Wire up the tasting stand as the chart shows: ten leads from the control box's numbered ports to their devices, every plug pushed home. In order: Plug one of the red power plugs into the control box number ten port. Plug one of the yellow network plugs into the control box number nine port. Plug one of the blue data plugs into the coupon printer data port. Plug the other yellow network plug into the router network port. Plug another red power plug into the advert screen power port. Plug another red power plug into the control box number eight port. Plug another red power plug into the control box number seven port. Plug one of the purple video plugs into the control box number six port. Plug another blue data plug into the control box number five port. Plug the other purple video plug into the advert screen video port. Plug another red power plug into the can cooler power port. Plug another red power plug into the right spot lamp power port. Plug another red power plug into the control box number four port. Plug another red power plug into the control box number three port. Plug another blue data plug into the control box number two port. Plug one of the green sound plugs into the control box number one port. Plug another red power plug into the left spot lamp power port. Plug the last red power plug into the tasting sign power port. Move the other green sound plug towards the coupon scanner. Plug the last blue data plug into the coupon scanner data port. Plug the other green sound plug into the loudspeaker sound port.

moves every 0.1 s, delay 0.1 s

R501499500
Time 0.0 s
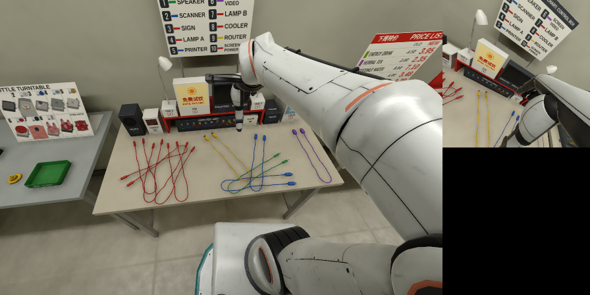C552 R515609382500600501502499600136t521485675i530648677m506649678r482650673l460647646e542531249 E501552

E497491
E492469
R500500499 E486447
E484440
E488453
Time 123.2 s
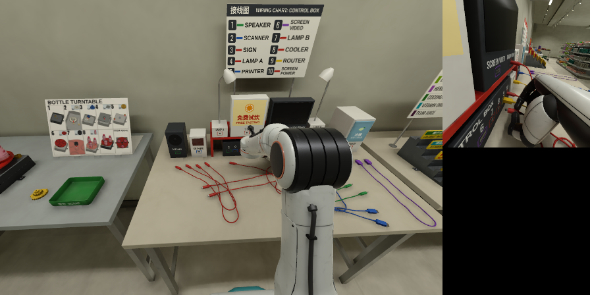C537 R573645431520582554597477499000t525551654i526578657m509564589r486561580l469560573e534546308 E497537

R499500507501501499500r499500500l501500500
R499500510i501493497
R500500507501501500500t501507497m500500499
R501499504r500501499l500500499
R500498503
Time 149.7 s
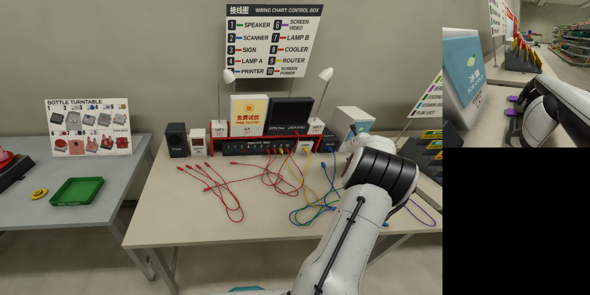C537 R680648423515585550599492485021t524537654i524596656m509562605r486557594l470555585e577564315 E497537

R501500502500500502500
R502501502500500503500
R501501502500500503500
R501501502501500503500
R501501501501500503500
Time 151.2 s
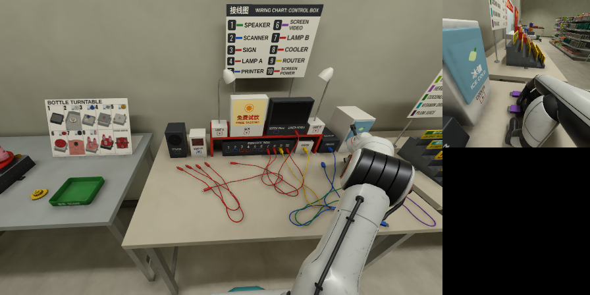C537 R678652425509586551599499485021t524537654i524596656m509562605r486557594l470555585e579566317 E497537

R496500498499500498500
R498500497499501496500
R499499496499501495500
R500498496500500496500i499500500
R500499498
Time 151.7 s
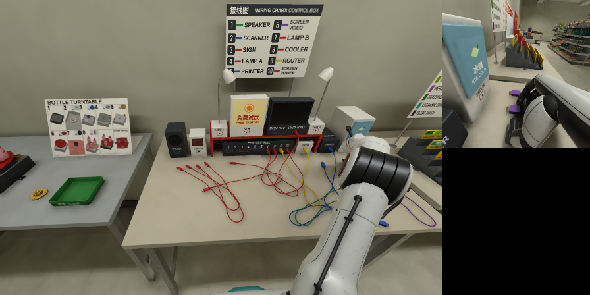C537 R677652424513586549599494484021t524537654i524596656m509562605r486557594l470555585e577565317 E497537

R500502499500500499500
R499502499
R499501499
R500498499
hold
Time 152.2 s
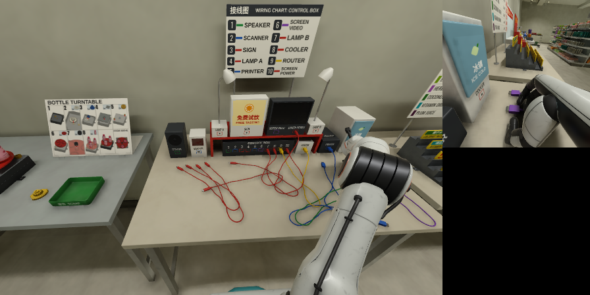C537 R677653424515586550598492484021t524537654i524596656m509562605r486557594l470555585e577565317 E497537

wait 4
R498499498t500504500i500496500
R498499497t500505500i500495500
R499499497
Ri501495500
Rt500501500i501495500
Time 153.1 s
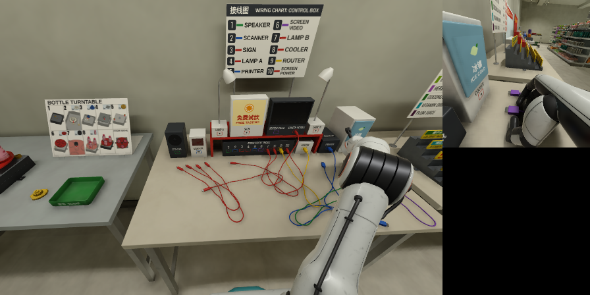C537 R677653423515586550598492484015t524541654i524592657m509562605r486557594l470555585e577565317 E497537

Rt500501500i501495500
Rt500502500i500495500
Rt500503500i500495500
Rt500504500i500495500
Rt500504500i500498499
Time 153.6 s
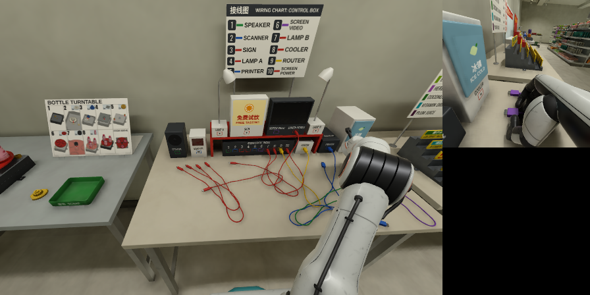C537 R677653423515586550598492484009t524544654i525586657m509562605r486557594l470555585e577565317 E497537

Rt500502499i500497498m500500499r500500499l500500499
Rt500505497i501493496m500500496r500500496l500501497
Rt501508496i502490495m500500495l501501496
Rm500500495r500500496l501501496
Rt501510496i502491496m500500495r500500496l501501496
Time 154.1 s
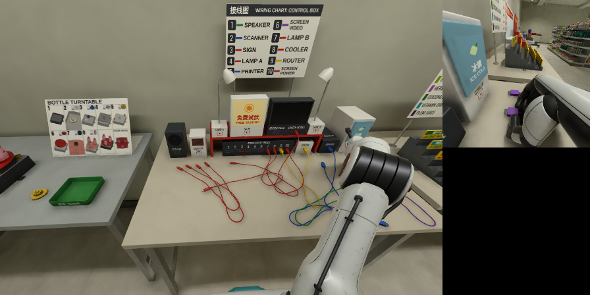C537 R677653423515586550598492484006t525545654i526583656m509562602r486557590l470556582e577565317 E497537

Rm500500496r500501496
Ri501491497m500500496r500501496l500501497
Rm500500496r500501496l500501497
hold
R499495499m500500496r500501496l500501497
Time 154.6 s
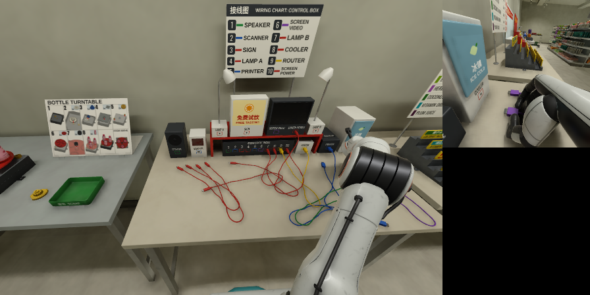C537 R677653423515586550598492484006t525545654i526583656m509562595r486558584l470558576e577565317 E497537

R498483498501500499500
R493470493502501498500t500510496m500501497r499501497l500501497
R481465480502503500500
R469468468501505502500t500511496i502491496m500502498r499502499
R462476460499506503500t500512495i502490495
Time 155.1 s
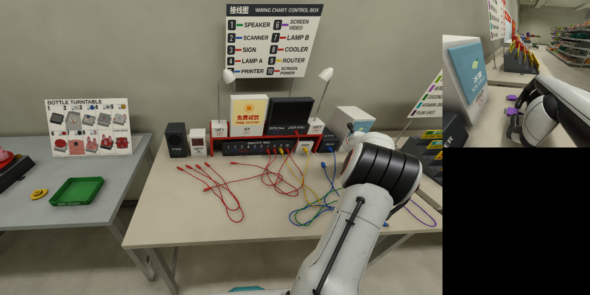C537 R675645421517584551598491483006t525545654i526583656m509562590r486559580l469559573e572558311 E497537

R458484458497506503500t500513495i502489495
R454489459497505504500
R450491463497504504500
R445493470497502503500
R442495479497500503500
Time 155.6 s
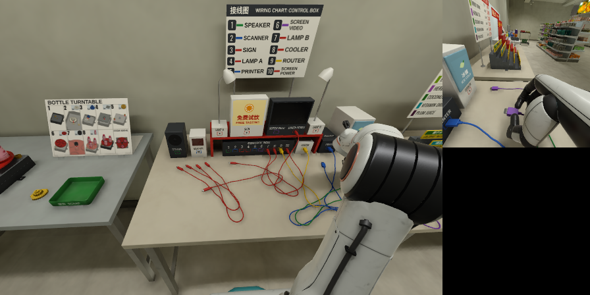C537 R651634398519586548596495472006t525546655i525583657m509564589r485561580l469559572e555542294 E497537

R439498487497499503500
R437500493498497502500
R437500497498496502500
R437500498498495502500
R437501500499494501500
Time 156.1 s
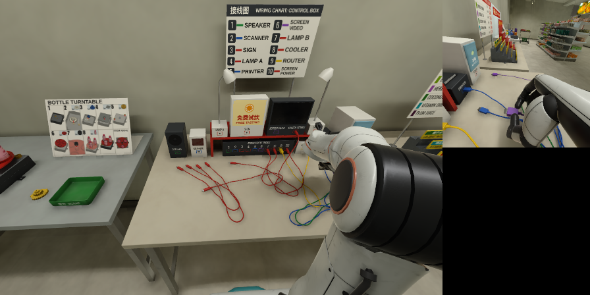C537 R622633391517587547596495474006t525546655i525583657m509564589r485561580l469559572e542536280 E497537

R437502502499494501500
R439504510499493502500
R442507519499493502500
R446510527498494501500
R449511534499495500500
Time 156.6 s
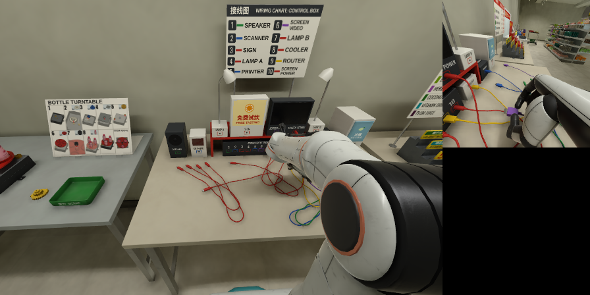C537 R585634396512587548599495484006t525546655i525583657m509564589r485561580l469559572e537535275 E497537

R451512540500496500500
R455513542
R461514545502499500500
R468514545503500500500
R480512540503501500500
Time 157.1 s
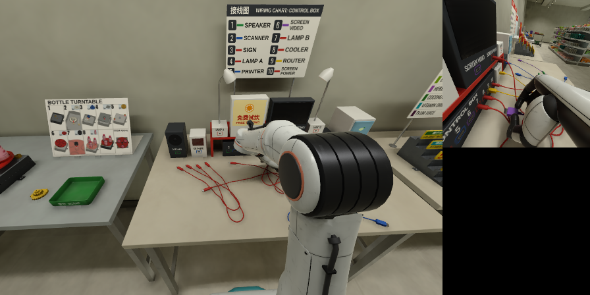C537 R561640417512587548599493489006t525546655i525583657m509564589r485561580l469559572e532541296 E497537

R491508531503501501500
R498504516
R500500504
hold
hold
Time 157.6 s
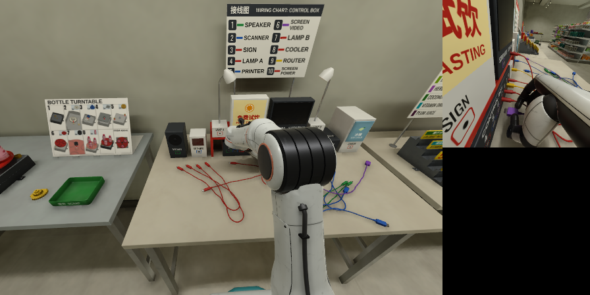C537 R555644430512585550599494487006t525546655i525583657m509564589r485561580l469559572e529547308 E497537

hold
hold
R502500499
hold
hold
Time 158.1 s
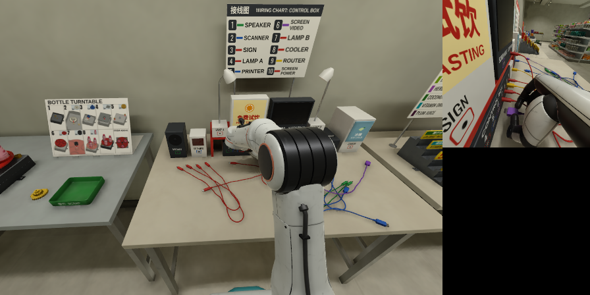C537 R555644430512585551599494487006t525546655i525583657m509564589r485561580l469559572e529547308 E497537

hold
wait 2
R501499505t501515493i502487494m500500501
R501498509t502520491i504482491
R500499508t502520490
R500498505t502521490i503481490
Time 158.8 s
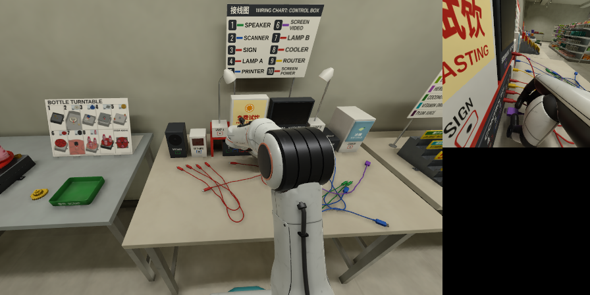C537 R555645433512585551599494487006t525546655i526583657m509564589r485561580l469559572e529548310 E497537

R500499503i501481490
R500499503
R500499504
R500499505
hold
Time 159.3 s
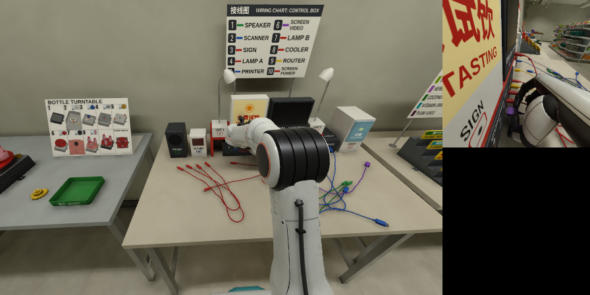C537 R555644435512585551599494487004t523547655i531582657m509564589r485561580l469559572e529549312 E497537

hold
hold
R501499496t506520490i498481489m500500499
R501499489500500500500
R501499490500501500500
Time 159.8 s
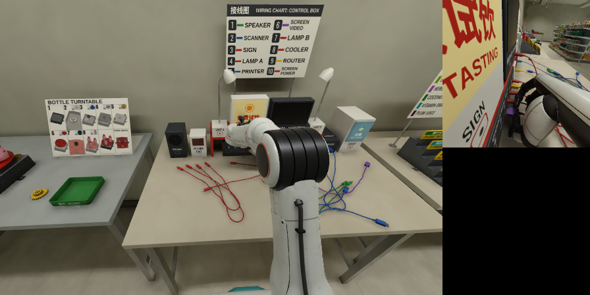C537 R555644435512585551599494487004t521548655i529582658m509564589r485561580l469559572e529548311 E497537

hold
R501499498
hold
hold
hold
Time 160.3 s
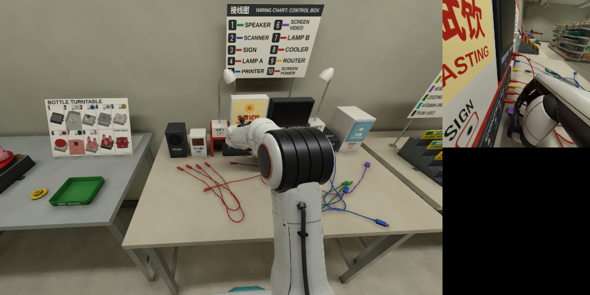C537 R556644432512585551599494486005t524547655i526583658m509564589r485561580l469559572e529547310 E497537

hold
Rt505521489i504481489
R500499500500499500500
R500499501500495500500
R500499503501491500500t504519490i498480488
R501499503502489500500
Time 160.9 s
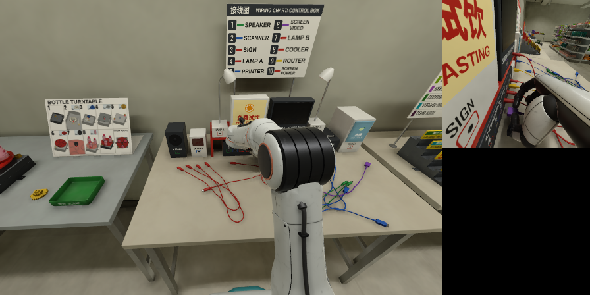C537 R555644432511585551599494489004t525549654i532582659m509564589r485561580l469559572e529547309 E497537

R500499503501490500500i496479486
R500498503501494500500t505519490i490479485
R500499503
R501500503t507517492i503482489r500501499
R501500504t505515493i501485490
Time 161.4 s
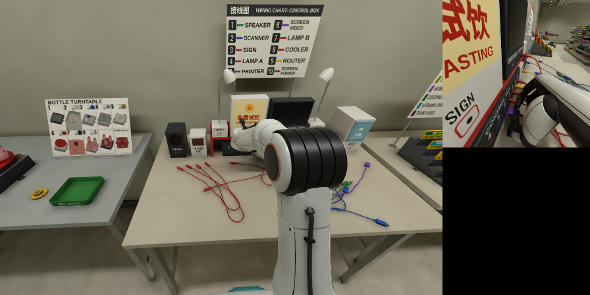C537 R555644435504584553600494503005t525548654i527583659m509564589r485561580l469559572e531545306 E497537

R500499505t505517492i501483489
R500499505t504519491i502481488
R500500504t504520491
Rt503520491i504481489
hold
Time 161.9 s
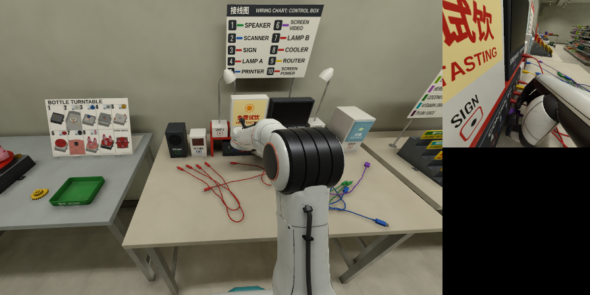C537 R555644436504584553600493502005t528547654i525583658m509564589r486561579l469559572e531546308 E497537

hold
hold
hold
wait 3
R501500494t503519492i504480488
R502499488499500500500
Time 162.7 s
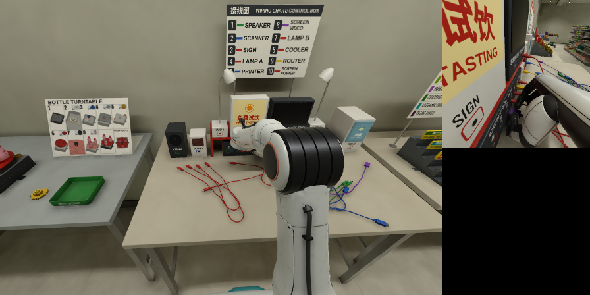C537 R555644437504584554600493503005t527548654i526583658m509564589r486561579l469559572e531546308 E497537

R502499490t501517492i502481488
R501499495500501500500i498480486
Rt500513494i495483489
Rt502509496i498488492m500501499r500501499l500501499
Rt501510495i502490494m500500499l500501500
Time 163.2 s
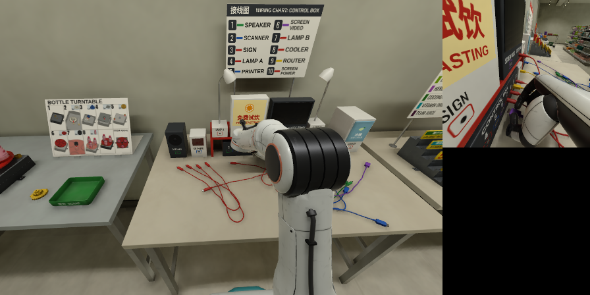C537 R555644433505585553600493502005t527547655i525582658m509564589r486561579l469559572e531545305 E497537

Rt501510495i502491495
Rm500500501l501499501
Rt500510496m500500501
hold
hold
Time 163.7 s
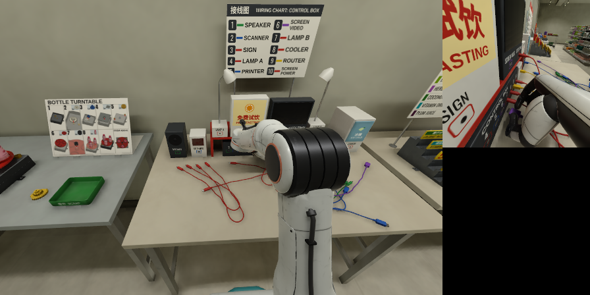C537 R555644433505585553600493502005t528547655i526582657m509564588r486562579l469559572e531545305 E497537

hold
hold
hold
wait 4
R500496501500496500500
R499494503500493500500
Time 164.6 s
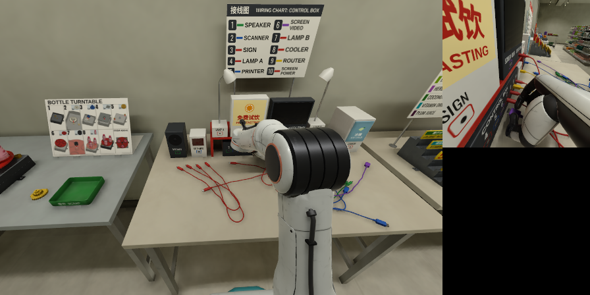C537 R555644433504585553600493503005t527547655i526582657m509564589r486562579l469559572e531545305 E497537

R499493503500491501500t500511495i502490495r500499500
R499494503500492501500t499510495i501491495
R500496503501495500500t499511495i501490495
R500498503t499510495i501491495
R500499503t500510495
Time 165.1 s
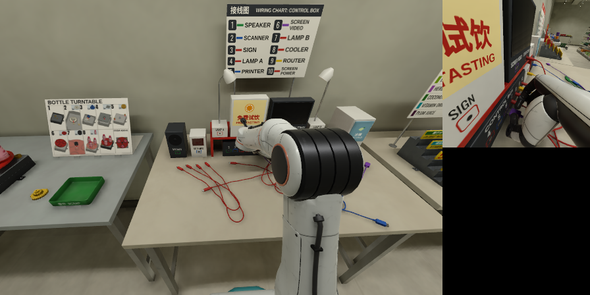C537 R554642435497585553599493515006t527547655i525582657m509564589r486561579l469559572e533543302 E497537

R500499504
R500499504
R500499503t501511495i502490495
R500498503t501513494i502488494
R500499502t502515493i503486493
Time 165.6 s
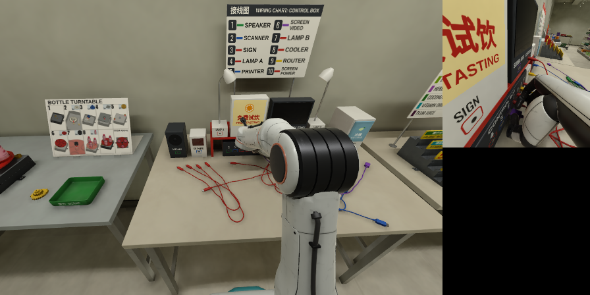C537 R554642437497585553599493515006t525546655i525582657m509564589r486561579l469559572e533544304 E497537

Rt502517492i503485492
Rt503519491i504483491
Rt503521490i503481489
hold
Rt503520490
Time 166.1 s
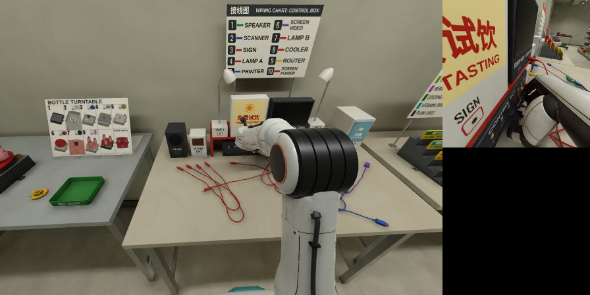C537 R554641437497584554599493515006t525546655i525582657m509564589r486561579l469559572e533544304 E497537

Rt503519490i504482490
Rt503521489i504481489
R500499498
R500499494
R501499489t502518491i502483490r499501500
